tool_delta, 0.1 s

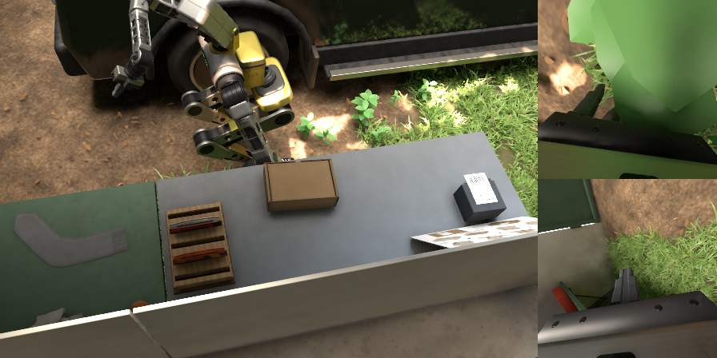R -542 1412 1192, -63 75 -21, 71 67 24, 0. L 205 2012 1169, 4 97 23, -62 21 -75, 76. Base. Camera 2146, 4 87 50, 100 -5 0

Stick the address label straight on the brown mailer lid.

R500500500500500500501 L505498502500500500499 B500500500
